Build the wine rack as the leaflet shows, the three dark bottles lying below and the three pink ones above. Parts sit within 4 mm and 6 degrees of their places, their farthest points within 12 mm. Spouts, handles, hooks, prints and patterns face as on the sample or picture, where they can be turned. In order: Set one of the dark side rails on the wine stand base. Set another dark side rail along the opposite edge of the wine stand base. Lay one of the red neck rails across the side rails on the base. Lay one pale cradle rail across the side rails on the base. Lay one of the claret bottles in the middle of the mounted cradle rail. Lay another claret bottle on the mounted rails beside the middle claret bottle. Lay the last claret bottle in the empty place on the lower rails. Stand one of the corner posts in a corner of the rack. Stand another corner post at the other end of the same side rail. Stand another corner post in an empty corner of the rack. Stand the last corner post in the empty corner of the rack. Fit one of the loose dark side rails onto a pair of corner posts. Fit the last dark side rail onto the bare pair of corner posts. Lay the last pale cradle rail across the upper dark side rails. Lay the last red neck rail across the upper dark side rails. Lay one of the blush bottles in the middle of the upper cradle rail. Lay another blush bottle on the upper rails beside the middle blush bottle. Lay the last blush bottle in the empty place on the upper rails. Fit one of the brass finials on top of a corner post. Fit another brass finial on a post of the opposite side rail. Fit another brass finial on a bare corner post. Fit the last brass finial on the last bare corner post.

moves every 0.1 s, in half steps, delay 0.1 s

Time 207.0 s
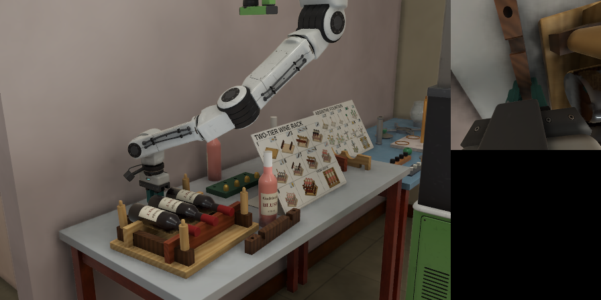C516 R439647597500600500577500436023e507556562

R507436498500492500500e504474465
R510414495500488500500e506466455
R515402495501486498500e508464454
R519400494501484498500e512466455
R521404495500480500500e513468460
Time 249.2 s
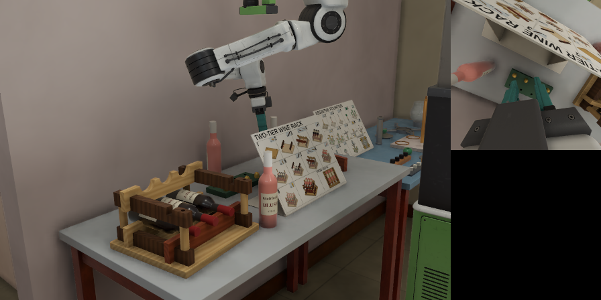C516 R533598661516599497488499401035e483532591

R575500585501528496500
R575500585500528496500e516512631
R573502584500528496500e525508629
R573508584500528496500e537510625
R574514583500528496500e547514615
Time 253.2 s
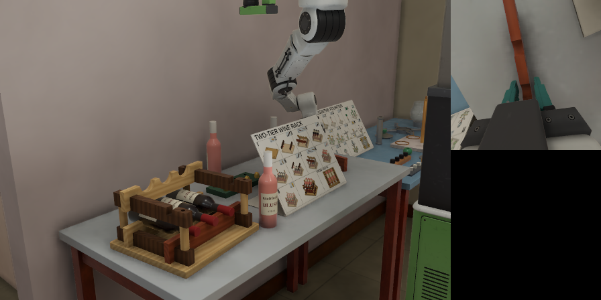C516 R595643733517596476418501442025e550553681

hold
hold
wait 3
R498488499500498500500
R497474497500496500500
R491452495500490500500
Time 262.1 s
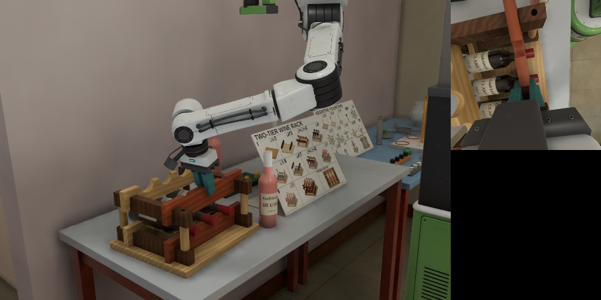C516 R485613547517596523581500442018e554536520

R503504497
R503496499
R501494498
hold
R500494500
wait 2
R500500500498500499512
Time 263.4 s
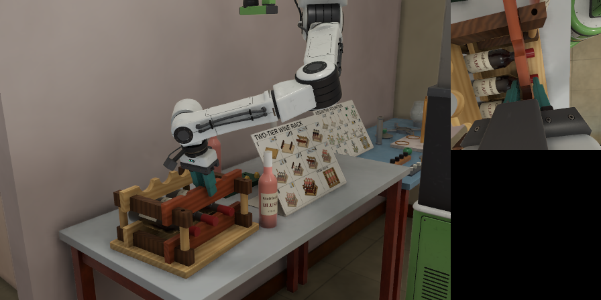C516 R484613547517596523581500441030e554537520

hold
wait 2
R500490500
R500478500
R500462500
R500452500
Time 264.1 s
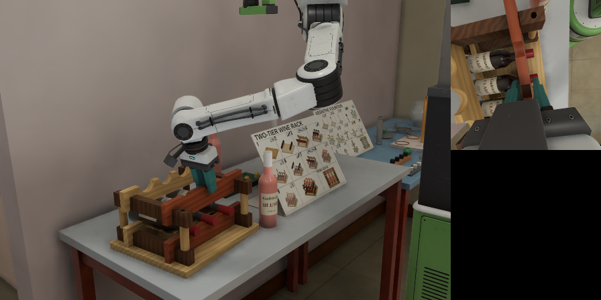C516 R485610547517596523581500441030e554536520

R500446500
R500448500
R500458500
R500470500e500480494
R500486500
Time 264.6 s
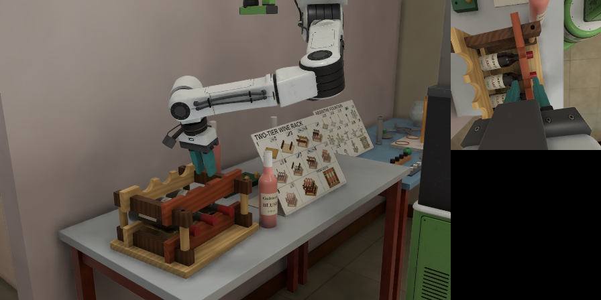C516 R485598547516596523581500441030e555530517

hold
hold
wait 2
Re495484496
Re491456490
R500498500e483440489
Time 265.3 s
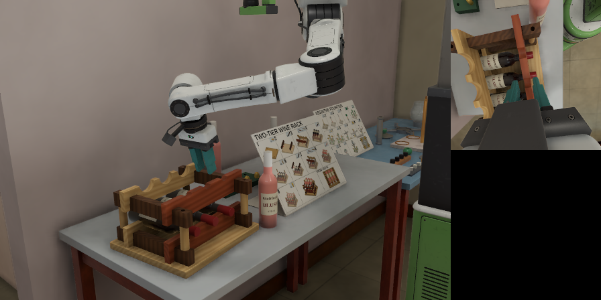C516 R484597547517596523581500441030e554525516

Re480432491
Re477428494
Re475432497
Re474436501
hold
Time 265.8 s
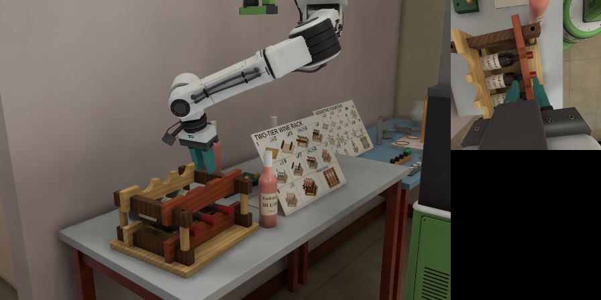C516 R484597547517596523581500441030e549510515

Re484462503
hold
hold
hold
hold
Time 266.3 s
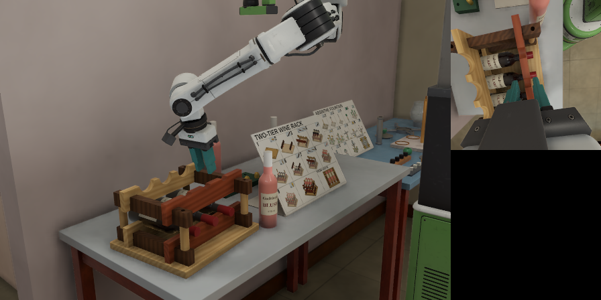C516 R484597547517596523581500441030e546502515

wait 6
R500498511500496500517
R501498526500492500500
R501496549501486498500
R500494570501480498500
R499492591500472500500
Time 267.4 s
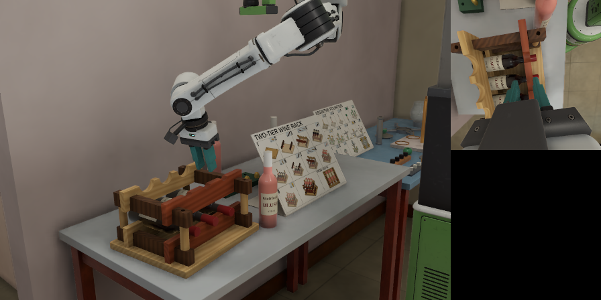C516 R485596552516596524584500446030e545502515

R499490606502468501500
R498490616503466499500
R497490618503464499500
R500490617502464501500
R500490615502464501500e490606511
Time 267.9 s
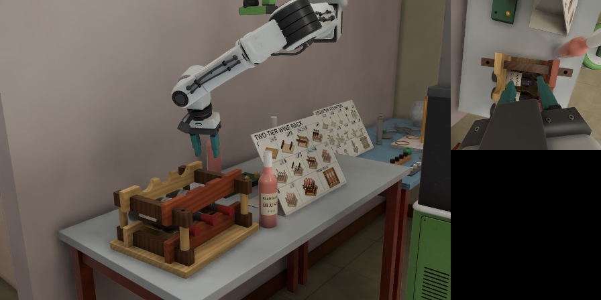C516 R484594582508595529597500475047e535501519

R500490617503464499500e523720523
R497490614503462499500e494672538
R495488618500462500500e449576547
R498492621500464500500e423530548
R500492615502464501500
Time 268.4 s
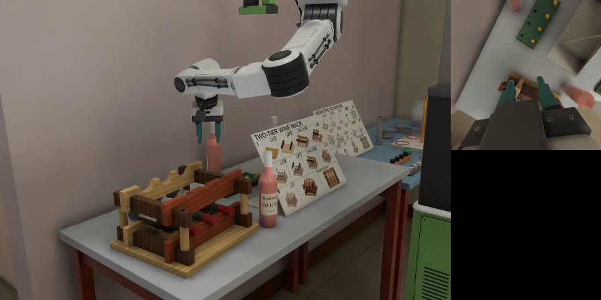C516 R484592610499595531600500503047e533531525

R498490614503464499500
R498490614503464499500
R498490616502464501500
R500490615502464501500
R498490614502464501500
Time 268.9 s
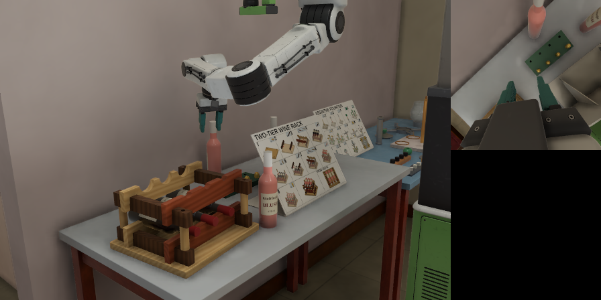C516 R483589643488595530593500537047e507539548

R498490614502464501500
R498492614502466501500
R499498613502466501500e445512620
R499504606502466501500
R499510591501470503500
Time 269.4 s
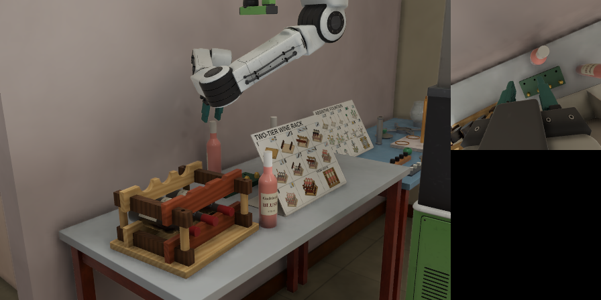C516 R483588672479594526577499564047e491544578

R499514572501478503500
R501514549502486501500
R500512530500490500500
R500508513
hold
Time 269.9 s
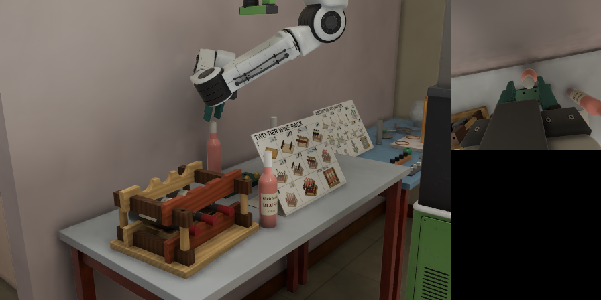C516 R482591687475594522566500575047e489546592

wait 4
R501498498
hold
hold
hold
R500506500
R502512501
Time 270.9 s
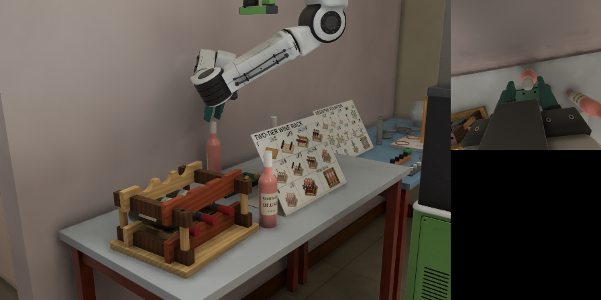C516 R483591687475594522566500575047e490546592

R502524501502500501500
R501530503
R502532501e505510498
R502526501
R500518500
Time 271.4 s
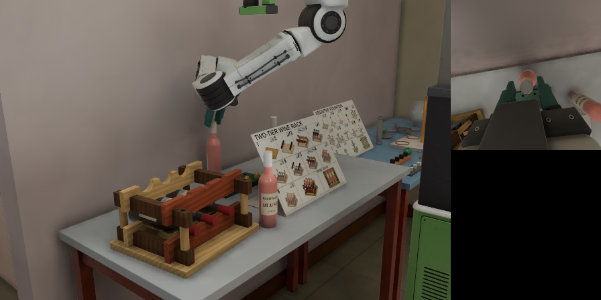C516 R483598687474594523566500575047e491550591

R500510500
R500504500
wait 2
R500500500500500500460
R500500500500500500460
R500500500500500500460
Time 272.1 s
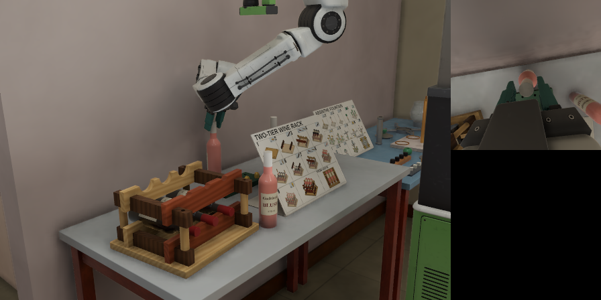C516 R483600687474594523566499575047e492550591

R502498501500500500460
R502498501500500500466
R501500498
hold
hold
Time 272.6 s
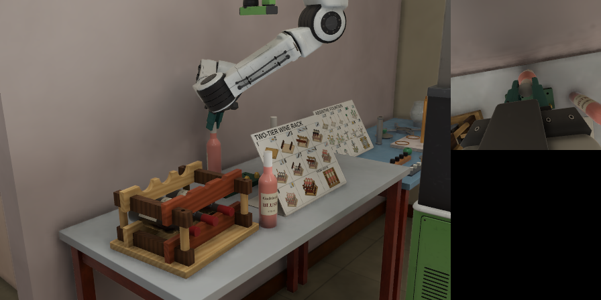C516 R483600687474594523566499575027e492550591

R500500500
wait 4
R504492501500502500500
R506482507500504500500
R517470517500508500500
R531464531500512500500
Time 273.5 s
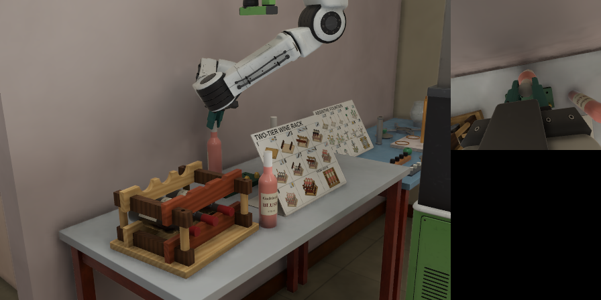C516 R484599688475594523567500574027e491550592

R549464546502518501500
R563468559502526501500e487484559
R575478568502532501500e490486567
R582488573500534500500e495490577
R586494572500536500500e501494579
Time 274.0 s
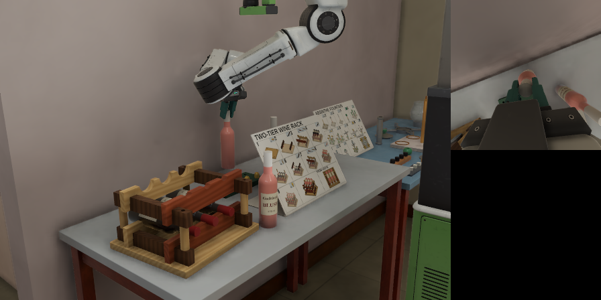C516 R501592704481594529583500556027e488546608

R585496572500538500500e505494579
R584496567502538501500e508494576
R584496563502538501500e512494572
R582496556500538500500e513492569
R581494553500538500500e516490568
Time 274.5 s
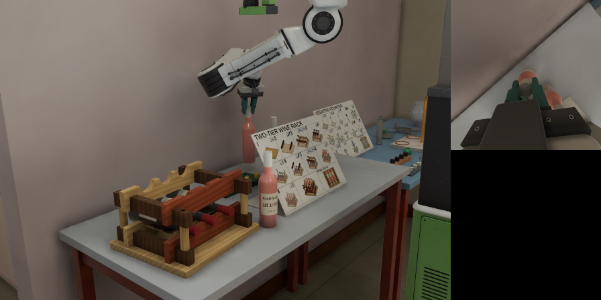C516 R523592721492594533597500524027e491545628

R578496548502538501500e518492562
R578496543502538501500e519494558
R574496538500538500500e519492554
R573496533500538500500e519492552
R569496527502538501500e520492546
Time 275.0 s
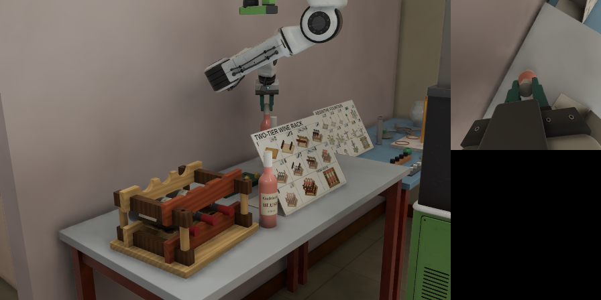C516 R543592733504594534599500490027e496543643

R568496523500538500500e520494544
R566496518500538500500e520492539
R565496513500538500500e519494537
R563496508502538501500e518494532
R561496503502538501500e519496530
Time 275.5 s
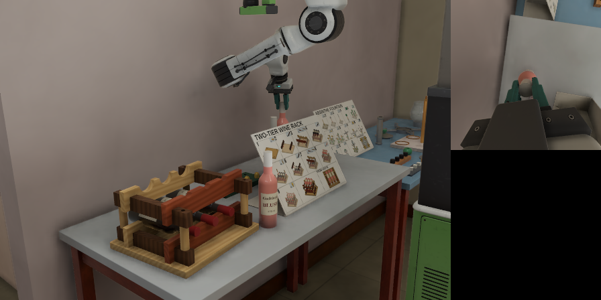C516 R560592737515594531590500456027e501542653

R558496498500538500500e518496526
R558496494500538500500e516496525
R555496490500538500500e515496523
R550496484500538500500e513498517
R548496479500538500500e512498515
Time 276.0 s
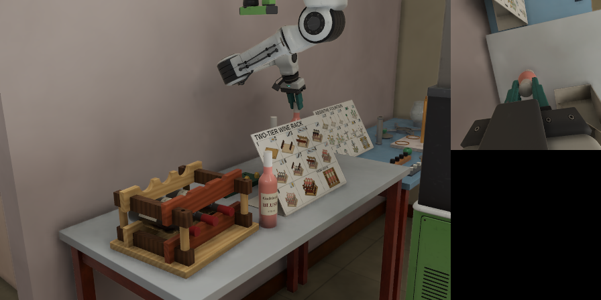C516 R574592736525594524570500428027e505541660

R548496475500538500500e510500512
R547496470500538500500e509498512
R545496465500538500500e507498509
R542498460501538498500e506500507
R539500457501538498500
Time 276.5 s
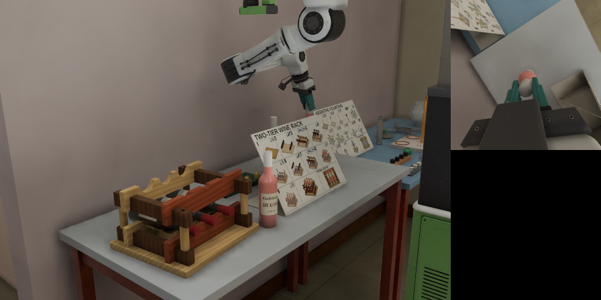C516 R586592727532594514541500409027e508541662

R536508454500538500500
R533512450500536500500
R528516453500532500500
R521518461500526500500
R516516474500518500500
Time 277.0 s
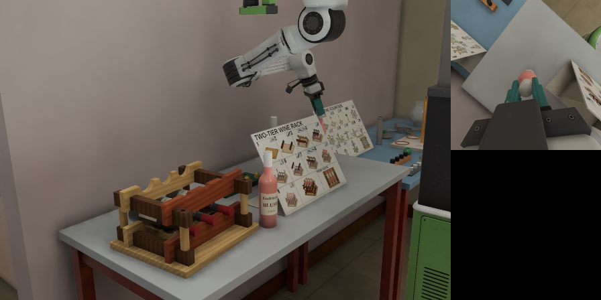C516 R594596716534594504512500401027e509544662

R508512484500510500500
R503504491
hold
R500496500
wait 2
R500502500
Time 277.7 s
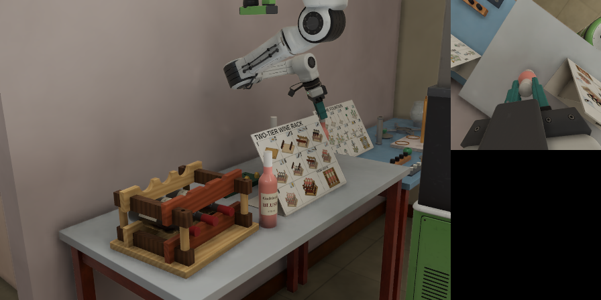C516 R595598714534594502508500400027e510545662

R500508500
R500508500
R500506500
hold
hold
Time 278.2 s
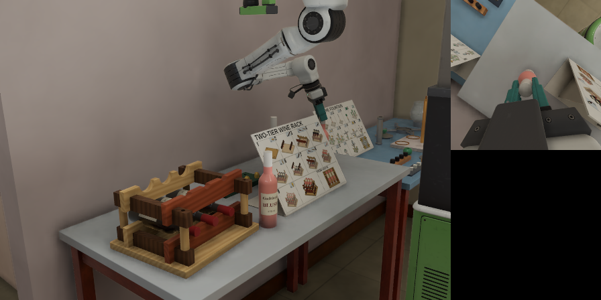C516 R596600714535594503508500400027e510546661

hold
R500500500500500500514
hold
hold
hold
hold
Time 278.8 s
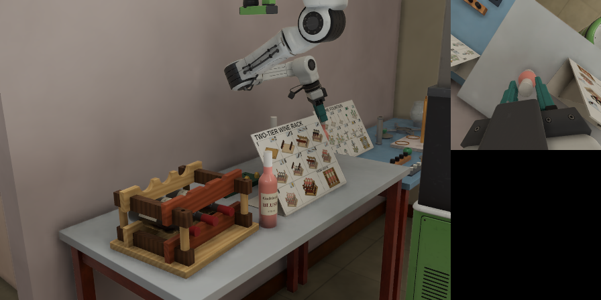C516 R596600714534594503508500400041e510546661

hold
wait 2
R501488498499500502539e497486508
R503476499500500504500
R502466501500500511500
R504460501499500515500
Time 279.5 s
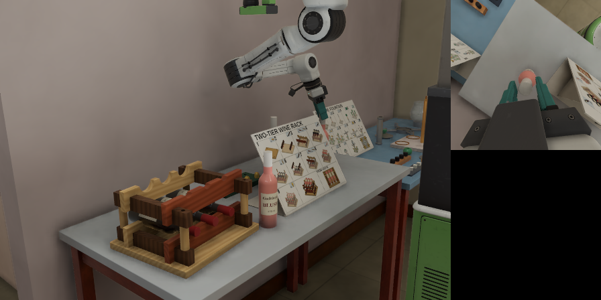C516 R596596714531595503508500400050e510542664

R506456500498500523500
R509460499498502529500
R508470501496500533500
R508480501497500537500
R508488501496500539500
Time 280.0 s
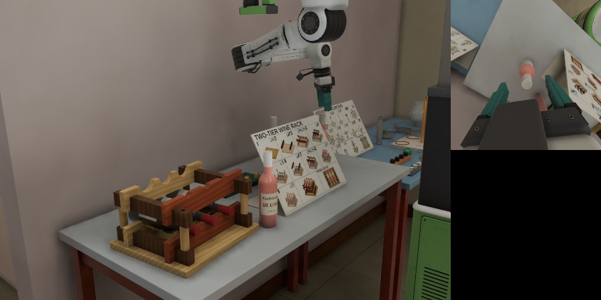C516 R597588714506600500508500400080e520529678

R511492500497500537500
R510494502497500537500e571460550
R511494500496500539500e576458547
R511496500496500539500e580452544
R509500499497500537500e588454539
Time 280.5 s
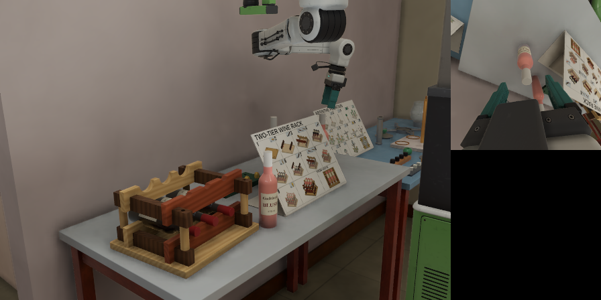C516 R600586714472596497508499400080e539518691

R510506502499500538500e590456533
R511516500499500538500e599468528
R511536500496500539500e609484521
R510550502496500539500e613508512
R512570502497500537500e613542501
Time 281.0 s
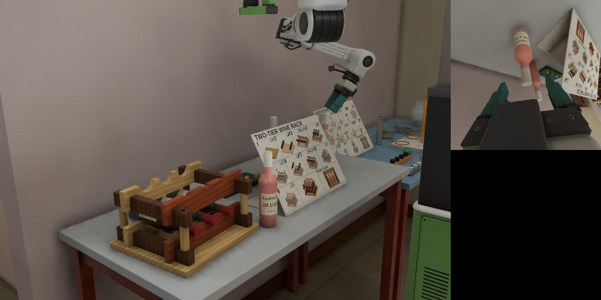C516 R603593714440580495508500400080e565512698

R513584500498500535500e610566489
R511592500498500533500
R511592500499502532500
R509582499499502525500
R508570501499500519500
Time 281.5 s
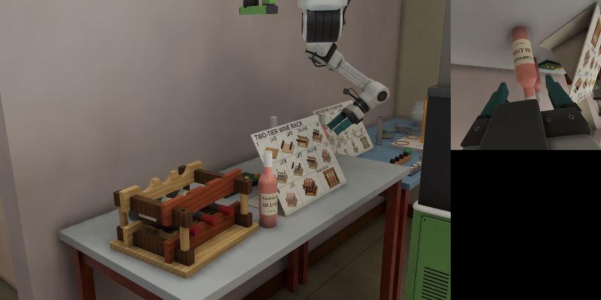C516 R606615714420559494508500400080e592532691

R504550501500500513500
R502532501
R502514501
R500504500500500500500
R500500500
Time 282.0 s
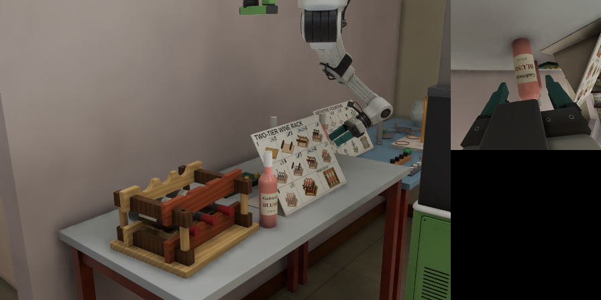C516 R606623715416554493508500400080e600540685

hold
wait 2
R491504501500498500500
R481510499500496500500
R467518498500496500500
R457526495
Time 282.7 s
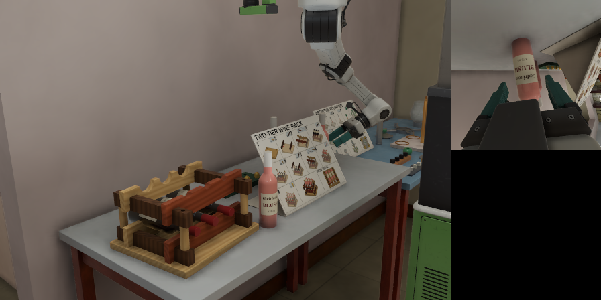C516 R604625715416554492510500401080e598541685

R455528494
R462524494
R473516499
R484510498
hold
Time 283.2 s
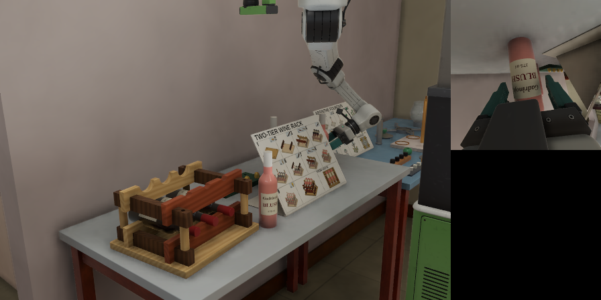C516 R594631714416554491510500401080e591544686

hold
hold
R500500500500500500460
R500500500500500500460
R500500500500500500460
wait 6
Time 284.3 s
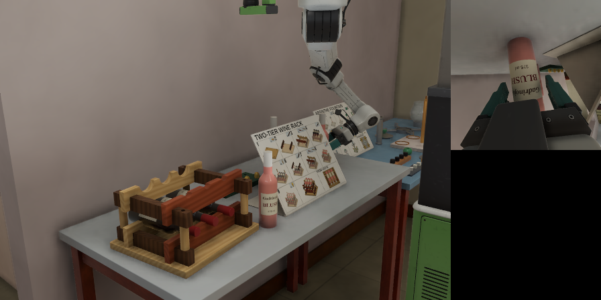C516 R594631714416554491510500401071e591544686

R500498500500500500460
R500498500500500500460
R500498500500500500490
R500498500500500500490
R500498500500500500490
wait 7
Re492512497
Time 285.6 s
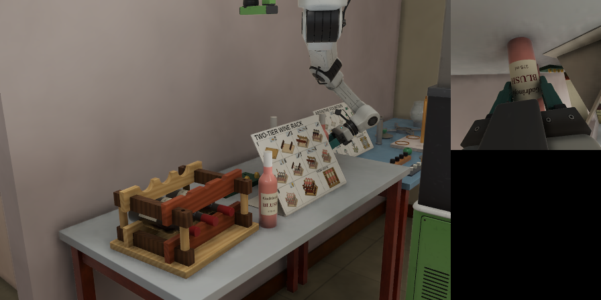C516 R594631714416554491510500401057e591544686

Re485518494
Re485518494
R498492499500498500500
R496484499501496498500
R492468499501492496500
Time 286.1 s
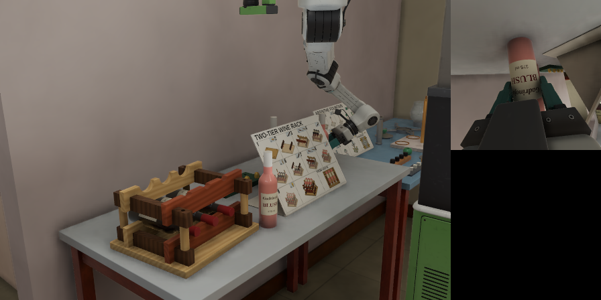C516 R593630714417555490512500401057e587546686

R487452500501486492500
R480438497502480488500e430452530
R472426494504474484500e419434534
R466422489504470482500e414420532
R464420489505468481500e412412525
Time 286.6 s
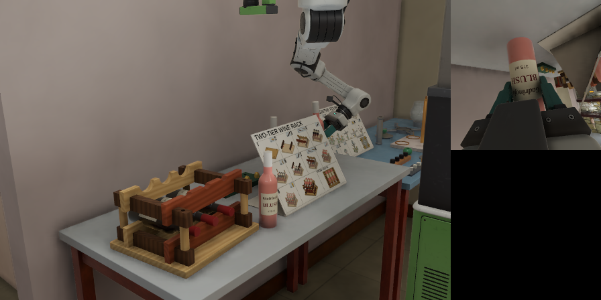C516 R588615712427565478530501404057e568532693

R461422484507466481500e407418515
R461424479509466482500e399434501
R460428477508466484500e392458486
R460428475509468482500
R459432472511468483500
